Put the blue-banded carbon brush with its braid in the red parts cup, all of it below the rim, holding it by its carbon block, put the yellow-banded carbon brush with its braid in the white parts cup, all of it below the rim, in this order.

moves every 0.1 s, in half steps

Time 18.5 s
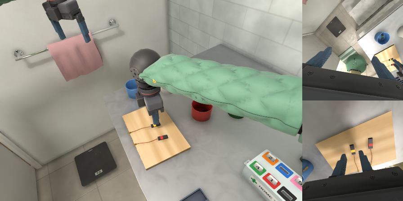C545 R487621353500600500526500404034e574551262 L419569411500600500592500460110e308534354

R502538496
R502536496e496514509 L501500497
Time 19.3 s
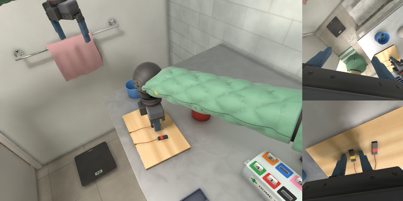C545 R487630353500600500526500404034e574555263 L419569411500600500592500460110e308534354

hold
hold
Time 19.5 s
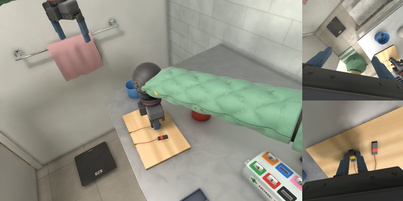C545 R487630353501600500526500404012e574554263 L419569411500600500592500460110e308534354

hold
hold
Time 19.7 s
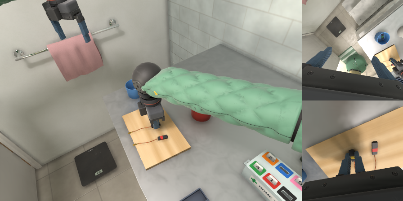C545 R487630353501600500526500404012e574554263 L419569411500600500592500460110e308534354

R501498497
R499486498
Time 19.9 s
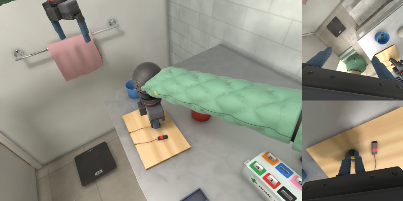C545 R487630353501600500526500404012e574554263 L419569411500600500592500460110e308534354

R498470497
R497448495
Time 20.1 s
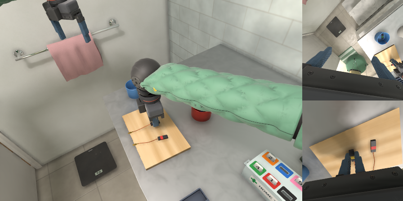C545 R487626353501600500526500404012e574553263 L419569411500600500592500460110e308534354

R497434495
R493416497e489464502
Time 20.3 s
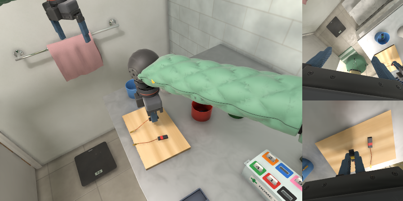C545 R486618353501600500526500404012e574550262 L419569411500600500592500460110e308534354

R496406500e487456501
R505402518e483458506
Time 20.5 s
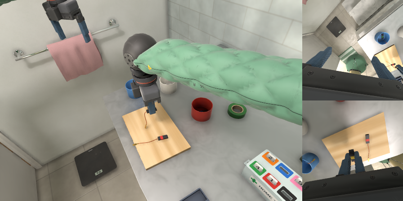C545 R486607353501600500526500404012e573545262 L419569411500600500592500460110e308534354

R515414538498500501500e479468516
R525432562e472480530
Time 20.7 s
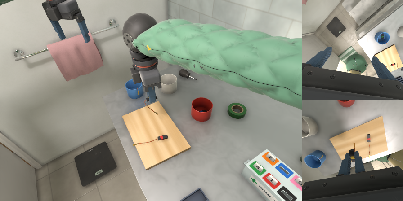C545 R487598359500600500526500404012e571541262 L419569411500600500592500460110e308534354

R536462579e470496538
R544486591e467510545
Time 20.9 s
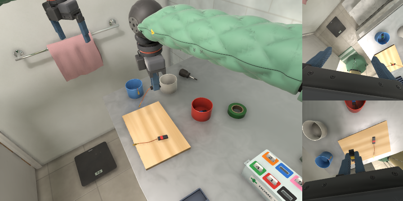C545 R492595368500600499526499404012e568540265 L419569411500600500592500460110e308534354

R548496593e465516549
R548502593e461516551
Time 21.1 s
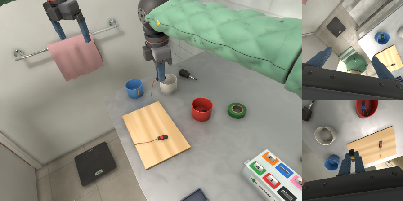C545 R497595378500600499526499404012e565541270 L419569411500600500592500460110e308534354

R548502593e456516554
R545504590e451518557
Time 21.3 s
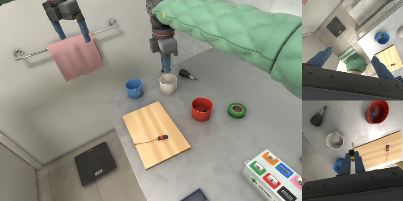C545 R501595388499600499526499404012e561542274 L419569411500600500592500460110e308534354

R542504585e450520556
R538504575e451518550
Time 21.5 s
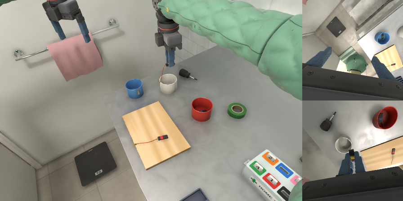C545 R506595398499600499526499404012e557543279 L419569411500600500592500460110e308534354

R533504562
R524504544
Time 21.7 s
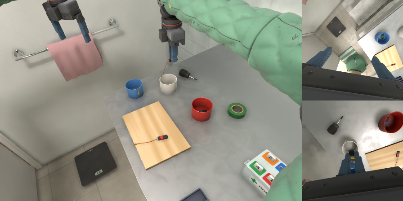C545 R509596404500600499526499404012e553544283 L419569411500600500592500460110e308534354

R517502530
R509500511
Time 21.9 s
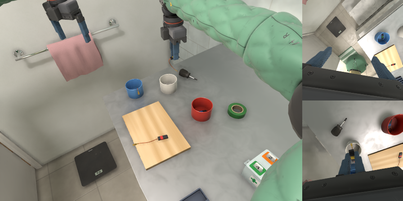C545 R510596407500600499526499404012e551545285 L419569411500600500592500460110e308534354

hold
L502500496
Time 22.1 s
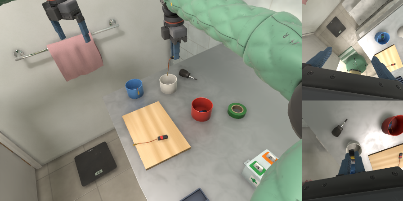C545 R510595407500600500526500404012e551545285 L419569411500600500592500460110e307534354

R501502497
hold
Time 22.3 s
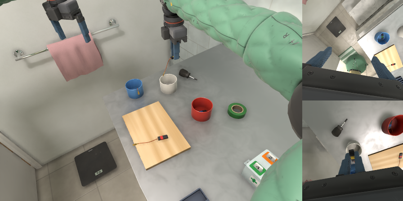C545 R510596407500600500526500404012e551545285 L419569411500600500592500460110e308534354

L501500497
R501500497
